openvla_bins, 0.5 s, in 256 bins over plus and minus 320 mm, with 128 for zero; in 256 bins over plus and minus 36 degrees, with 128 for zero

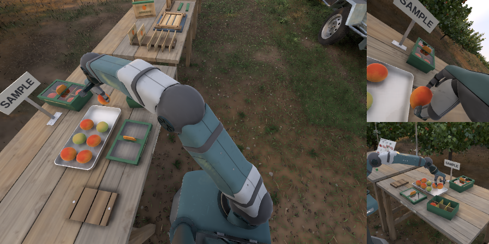R -382 -121 644, 1 52 85, -81 -50 31, 30, tips 15 15 124, 15 76 125, 6 44 65. Base. Camera 594, 0 -53 -84

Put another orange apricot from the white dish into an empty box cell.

169 112 138 133 143 143 39 128 128 128 128 128 128 128 128 128 128 128 128
